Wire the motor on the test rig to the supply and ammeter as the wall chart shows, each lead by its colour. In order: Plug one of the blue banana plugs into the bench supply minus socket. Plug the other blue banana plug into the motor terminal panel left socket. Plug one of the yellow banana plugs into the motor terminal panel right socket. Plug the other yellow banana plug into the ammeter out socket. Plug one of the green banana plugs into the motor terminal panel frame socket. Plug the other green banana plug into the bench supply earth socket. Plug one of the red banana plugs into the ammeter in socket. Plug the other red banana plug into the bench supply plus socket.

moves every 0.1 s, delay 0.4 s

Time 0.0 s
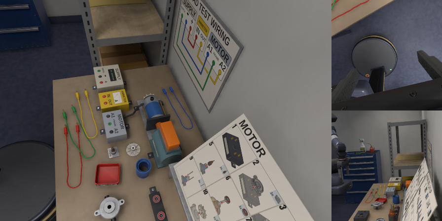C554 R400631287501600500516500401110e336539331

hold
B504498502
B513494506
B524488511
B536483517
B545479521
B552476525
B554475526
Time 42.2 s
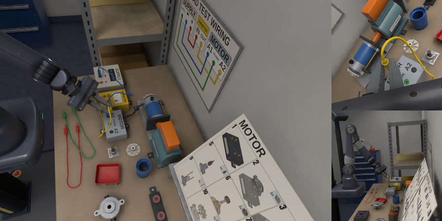C554 R469654351577561483464519409011e395540343

R499508498499500502500
hold
hold
hold
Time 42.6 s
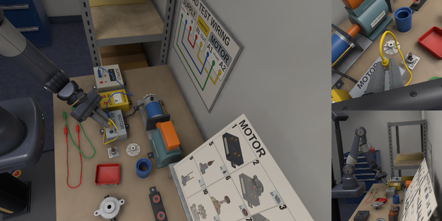C554 R469665347572564472464500407011e409546352

hold
hold
hold
R500501500
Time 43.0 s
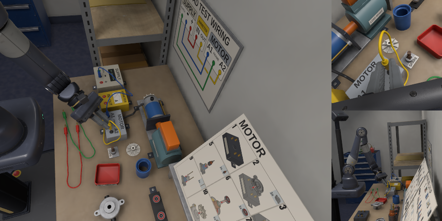C554 R469666347571564472464500407011e409546352

R500503500
R500505500
R500505500
R500505500
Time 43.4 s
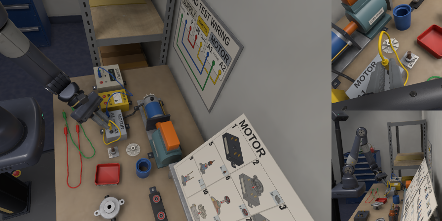C554 R469666347571564472464500407011e409546353

R500505500
R500505500
R500505499
R500505499
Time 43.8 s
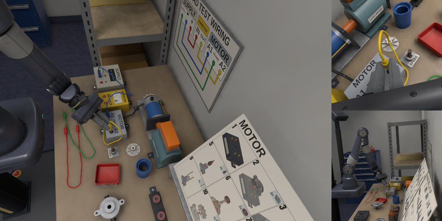C554 R469668347571564472464500407011e412548354

R500505500
R500506500
R500507500
R500507500
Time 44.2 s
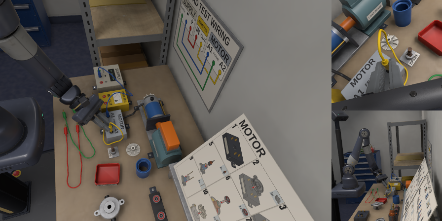C554 R469671347571564472464500407011e415550356

R500507500
R500508500
R500509500
R500507500
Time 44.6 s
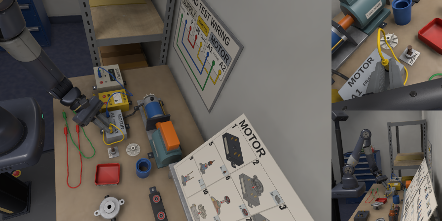C554 R469673347572564472464500407011e417551358

hold
hold
R500503500500499502510
R500500500500499502509
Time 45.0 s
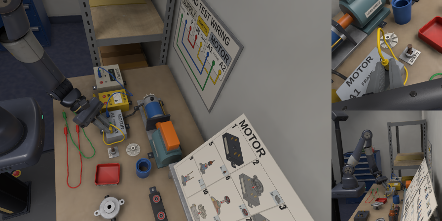C554 R469674347572563471463500407011e419553359

R501497499501500501500
hold
R497497500
R494494502
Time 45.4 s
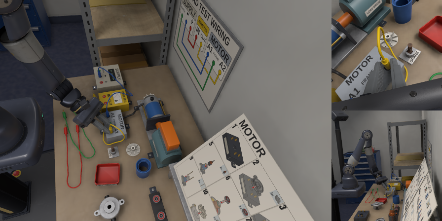C554 R469674347572564472464499407020e419553359

R487486504
R480480506501501500500
R479481506507503501500
R482487505514506502500
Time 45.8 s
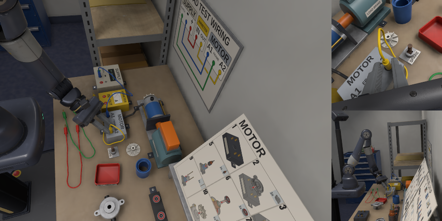C554 R468672348572564472464500407020e416551358

R487496502523511505500
R491505500529516507500
R492509498532519509500
R492510498531519510500
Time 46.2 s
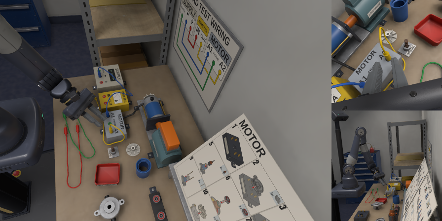C554 R459665351570568476459510409020e402543352

R492509499530521511500
R492509500528521513500
R491509500526521514500
R490508500524521515503
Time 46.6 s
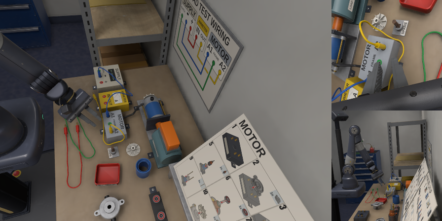C554 R456668350557582495435540436020e396540342

R489509501524521517500
R487509502523521520500
R482509505522521523500
R475510509521519525500
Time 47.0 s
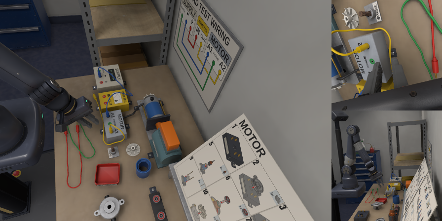C554 R452672351541590514412543479023e398540336

R471509521513506519500
R468507534505490511500
R473506548501479504500
R483505556501474500500
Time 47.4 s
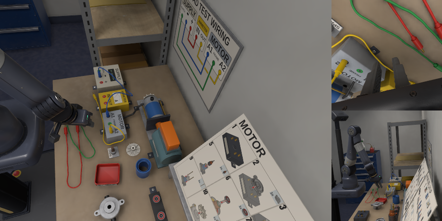C554 R444676353518591537402512519023e406543332

R495505557502475497500
R502506555502479496500
R506505545502484496500
R508504534502489497500
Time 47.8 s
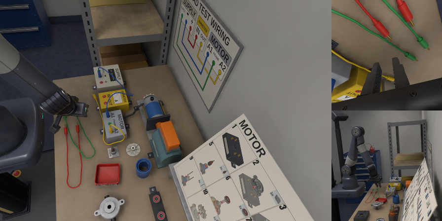C554 R433679373499590543400502494023e411545342

R507503521502494498500
R504502511
R501500504
hold
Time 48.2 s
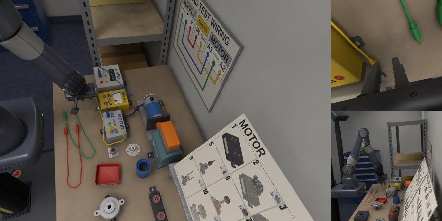C554 R435682393493590543405507470023e415549354

hold
hold
R501502505500499499500
R502504511
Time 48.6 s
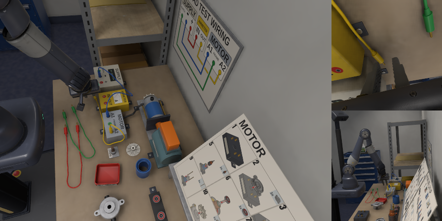C554 R436682396492590544406508468023e416550356

R501506514
R499507513
R498508510
R498508507
R499507502
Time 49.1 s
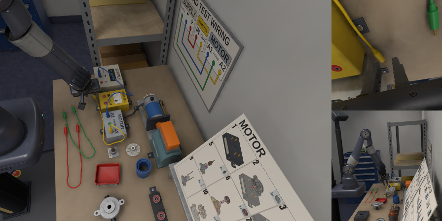C554 R437683399493590544406508467023e417552359

R501504498
R502502493
R502500489
R502500487
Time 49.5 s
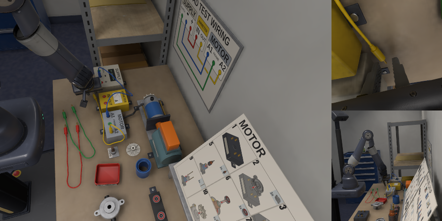C554 R437687404493590544406508467023e419555363

R500500486499499502500
R497500488499497504500
R494500490498494504500
R492500492498492504500
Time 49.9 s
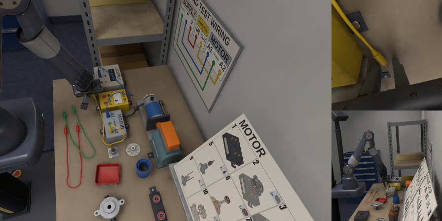C554 R437688400493590544406509467023e421555361

R491500493498492503500
R494500496499495502500
hold
hold
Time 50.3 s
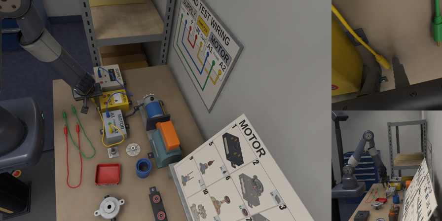C554 R436688396486590541408503461023e422555359

hold
R502499498500496500500
R504500496500491500500
R504501496500491500500
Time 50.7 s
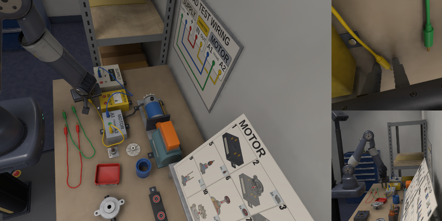C554 R434688395481590539410500456023e423555359

R503502496500493500500
R502501498500496500500
R500501499
hold
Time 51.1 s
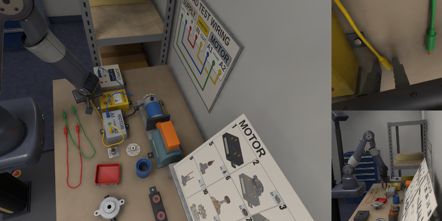C554 R435689394477590537415500447023e424556359

R499501499500500500477
hold
hold
hold
hold
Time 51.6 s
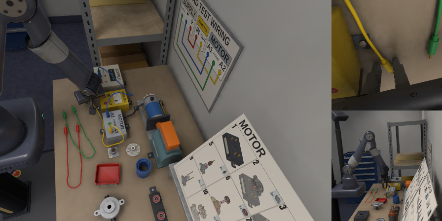C554 R436689393476590536417500444023e425557358

hold
R499497500500500500500
R500491500501500498500
R501477500503500495500
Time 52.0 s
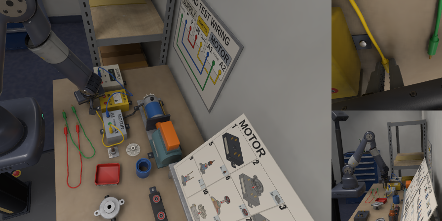C554 R436689393476590536417500444011e425557358

R503463500505500491500
R506453501507500485500
R510447502508499479500
R514449501506498474500
R517456500504498470500
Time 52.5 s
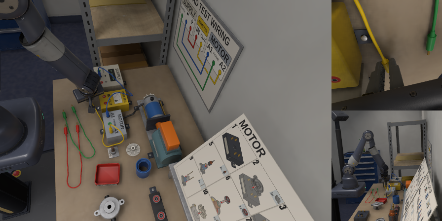C554 R436682393481590539417506444011e416550354

R518468499502498470500
R517477498499499472500
R511487497498499480500
R506494498498499488500
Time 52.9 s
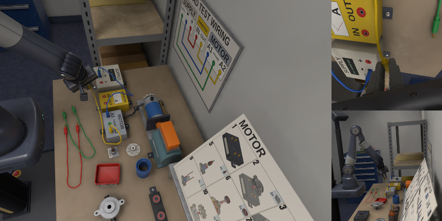C554 R441660394511588547426539445011e390539341

R504497498498500493500
R504497498497500493500
R504498497497500493500
R504498497497500493500
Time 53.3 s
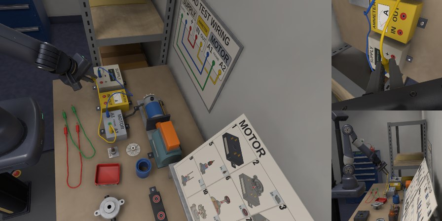C554 R447652393540579546446561442011e382538336

R504496499498499493500
R503496500498499493500
R504497498497499493500
R504498497496499492500
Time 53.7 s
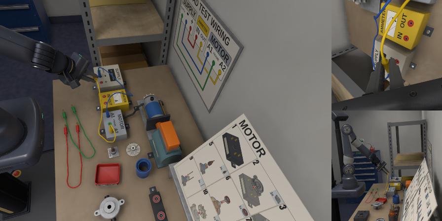C554 R449651392549576542452564439011e381538336

R504498497496500492500
R503498497496500493500
R504497496494499491500
R507496493489499486500
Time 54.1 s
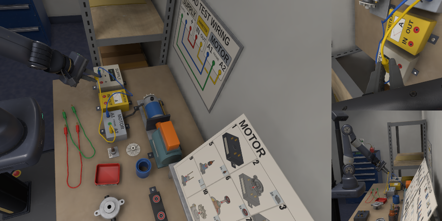C554 R451649392556573540461566436011e381538336

R508497492485500482500
R508498491482500481500
R508500489479500482500
R508505488476500483500
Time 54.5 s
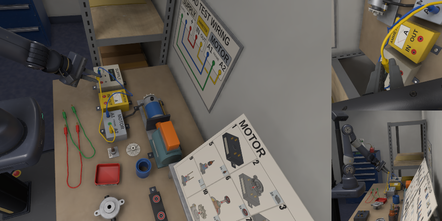C554 R452648390566568534470564429011e382538338

R507512488475500485500
R505521489474500488500
R503526490475500492500
R502527493480499496500
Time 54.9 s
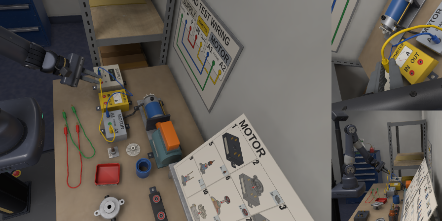C554 R456648386582555515486546412011e388540349

R501522496487500499500
R500515498493500500500
R500508499497500500500
hold
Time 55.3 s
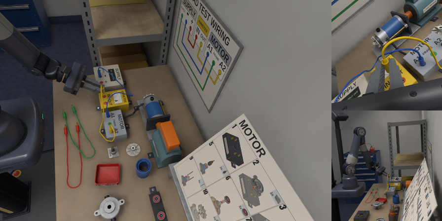C554 R457658382589545497491511401011e398550372

hold
hold
hold
hold
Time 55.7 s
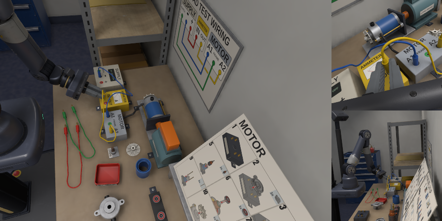C554 R458664381590544492491501400011e401554378

R500501499
R500504499
R500505499
R500505499
R500505499
R500505499
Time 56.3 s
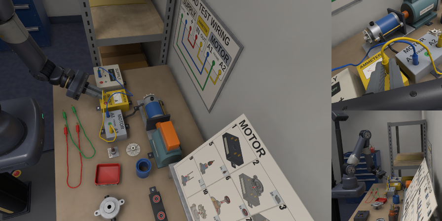C554 R458664381590544493491502400011e401555379

R499505499
R499505499
R500504500
R500504500
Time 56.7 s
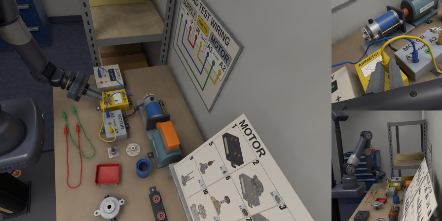C554 R458666381590544493491502400011e403557381

R500505499
R500505499
R500506499
R500507499
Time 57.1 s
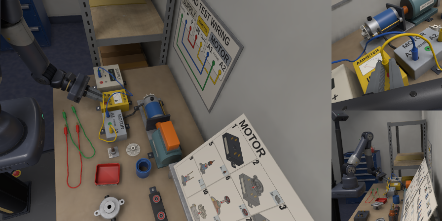C554 R457669381590544492491502400011e404559384

R500506499500500501500
R500507499
R500508499
R500510499
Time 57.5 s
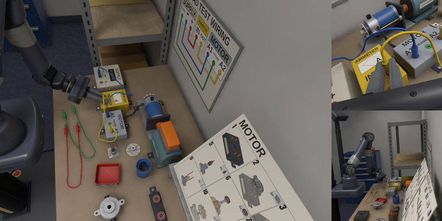C554 R457671381590543493491502400011e405561386

hold
hold
R501502499500500503510
R501499499500500503509
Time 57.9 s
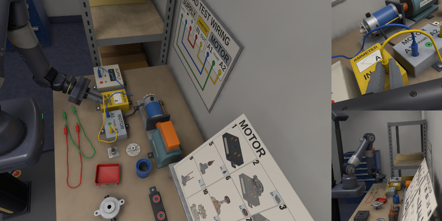C554 R457672381590543493491501400011e406563388

R501498499
R499497499
R497497499
R492495499
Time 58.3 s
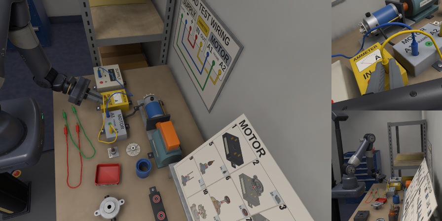C554 R457672381590543492491501400016e406562387

R479487500
R467480503500499500500
R468487509500496502500
R476500514502494505500
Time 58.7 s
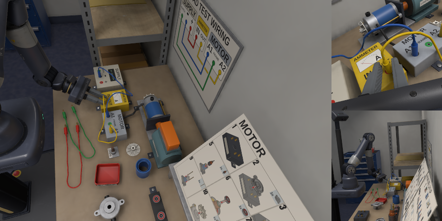C554 R457671381589544492491501400020e404561386

R480512517508495514500
R481517516512497522500
R484516510513499525500
R486514506513501525500
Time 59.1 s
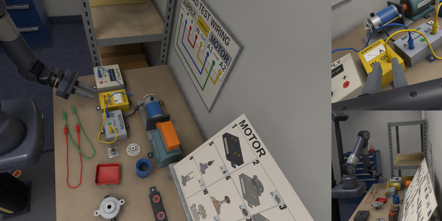C554 R444666385589546496495502400020e390554383

R487511502512503524500
R487509499511503523503
R488508497511504522500
R488507496510504522500
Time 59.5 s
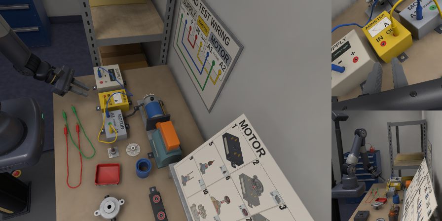C554 R436673391570570510495518402020e391547370

R488505495510505523500
R488505493509506523500
R488504492509507523500
R487504490508507524503
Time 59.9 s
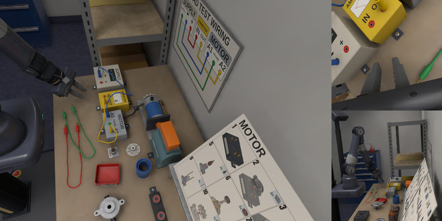C554 R431677391544587521482532407023e394543359

R486503487508508526500
R486502485508510526500
R486501482508513527500
R486501479509515528500
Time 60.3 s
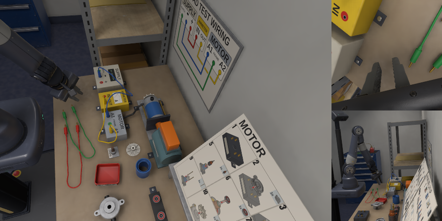C554 R426678388515594532461535415024e400543352

R486501477509517528500
R487501476509519528503
R490504479507517522500
R493507483504515516500
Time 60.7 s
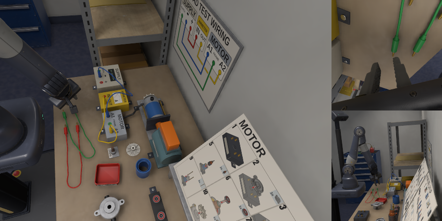C554 R420679381485588544435525428026e412546346

R495507490501508509500
R498506495500503505500
hold
hold
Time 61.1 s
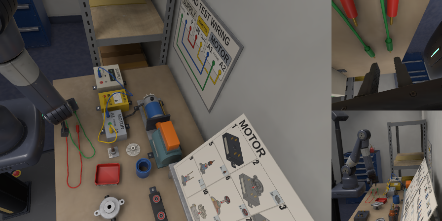C554 R415681371469573561413505450029e429555334

hold
R500506500499500499496
R500511501499500499493
R500511501
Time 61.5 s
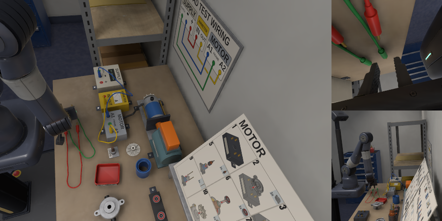C554 R414683370467570564411499455029e433557332

R500508500
R500506500
R500504500
R500503500
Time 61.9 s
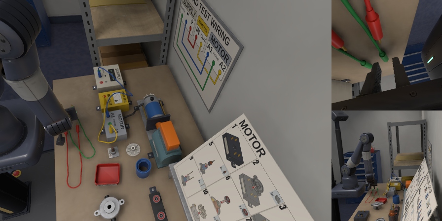C554 R414686370468571563411499455022e436560333

R500502499
R500501499
R500501499500501499478
hold
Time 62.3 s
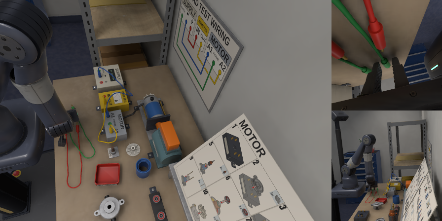C554 R414688370468571563411499455022e439563333

R499501499499500500500
hold
hold
hold
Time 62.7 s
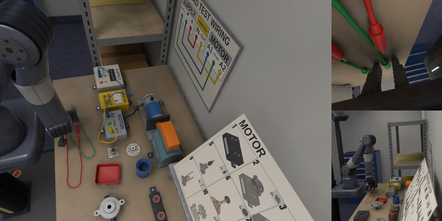C554 R414689370469571563410500456013e439563333

R502498499499498498500
R504495496498496494500
R509488491496493488500
R517482487493490481500
